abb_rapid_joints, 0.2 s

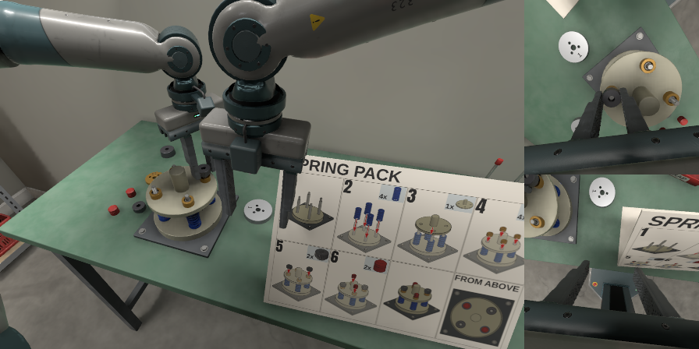R joints 127 1 -100 111 -57 71 -79, 386 113 208, 0 0 -100, 0 -100 0, 80. L joints -57 128 61 116 107 -79 -62, 527 292 139, 0 0 -100, -86 51 0, 31. Torso joints 641. Base. Head 17 41. Camera 135 27 523, 72 22 -66, 29 -96 0
T_ROB_R: MoveAbsJ [127.5,0.7,-99.7,110.6,-56.6,70.5,-79.4], vmax, fine, tool0;
T_ROB_R: g_MoveTo 80.0;
T_ROB_L: MoveAbsJ [-56.6,128.5,60.8,116.4,107.1,-79.4,-62.3], vmax, fine, tool0;
T_ROB_L: g_MoveTo 31.1;
Set_torso [640.6];
Set_base [0.0,0.0,0.0];
Set_head [17.1,41.3];

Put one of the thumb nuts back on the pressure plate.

T_ROB_R: MoveAbsJ [127.4,0.7,-99.8,110.5,-56.6,70.5,-79.5], vmax, fine, tool0;
T_ROB_L: MoveAbsJ [-58.0,128.0,62.4,116.4,106.5,-80.3,-97.1], vmax, fine, tool0;
T_ROB_L: g_MoveTo 21.3;
